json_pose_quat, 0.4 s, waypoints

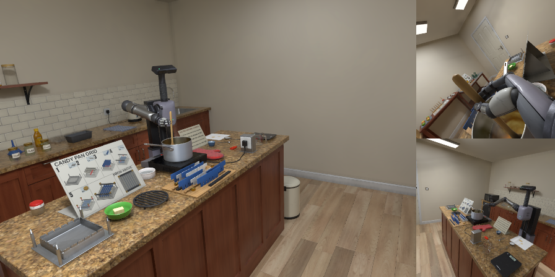R 659 -276 295, 86 50 -5, 50 -86 -4, 10, tips 11 24 105, 18 46 105, 5 47 105, -9 37 46. Base. Camera 2352 -1129 657, -80 54 -26, 58 81 -8
{"arm": {"position": [0.659, -0.276, 0.295], "rotation": [0.192, -0.704, -0.177, -0.661], "gripper": 0.010, "thumb": [0.011, 0.024, 0.105], "index": [0.018, 0.046, 0.105], "middle": [0.005, 0.047, 0.105], "ring": [-0.009, 0.037, 0.046]}, "base": [0.000, 0.000, 0.000]}

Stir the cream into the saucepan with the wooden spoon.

{"arm": {"position": [0.667, -0.308, 0.296], "gripper": 0.000, "thumb": [0.015, 0.052, 0.093], "index": [0.016, 0.030, 0.097], "middle": [0.004, 0.035, 0.099]}}
